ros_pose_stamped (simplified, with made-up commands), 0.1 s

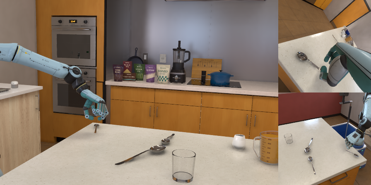R 543 -427 56, -24 -7 -97, 30 -95 0, 8, tips 21 37 128, 21 74 130, 8 52 88, -11 47 79, -25 47 71. Camera -852 -1038 462, 95 26 -17, 27 -96 3
pose: {position: {x: 0.5434, y: -0.4269, z: 0.0562}, orientation: {x: 0.981, y: 0.149, z: -0.123, w: 0.017}}
gripper: {position: 0.0080}
thumb: {thumb_x: 0.0206, thumb_y: 0.0371, thumb_z: 0.1276}
index: {index_x: 0.0214, index_y: 0.0740, index_z: 0.1300}
middle: {middle_x: 0.0077, middle_y: 0.0517, middle_z: 0.0881}
ring: {ring_x: -0.0114, ring_y: 0.0474, ring_z: 0.0786}
little: {little_x: -0.0251, little_y: 0.0465, little_z: 0.0708}

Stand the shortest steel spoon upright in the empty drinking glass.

pose: {position: {x: 0.5406, y: -0.4296, z: 0.0395}, orientation: {x: 0.986, y: 0.163, z: -0.034, w: 0.004}}
gripper: {position: 0.0082}
thumb: {thumb_x: 0.0206, thumb_y: 0.0369, thumb_z: 0.1276}
index: {index_x: 0.0213, index_y: 0.0742, index_z: 0.1301}
middle: {middle_x: 0.0076, middle_y: 0.0517, middle_z: 0.0882}
ring: {ring_x: -0.0115, ring_y: 0.0474, ring_z: 0.0778}
little: {little_x: -0.0250, little_y: 0.0469, little_z: 0.0711}
